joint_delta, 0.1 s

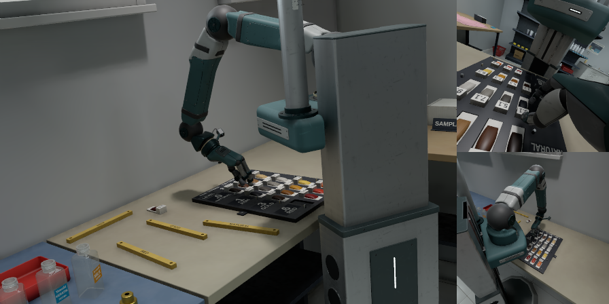R joints -36 66 92 72 -155, 342 170 51, -7 -36 -93, -94 -27 18, 13, tips 15 27 124, 16 67 125, 6 43 74. Torso joints 799. Base. Camera -1137 708 582, 92 -31 -26, -34 -93 -11

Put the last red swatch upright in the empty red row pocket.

R481470530436609501t499501500i499500500m500500500 B500500500
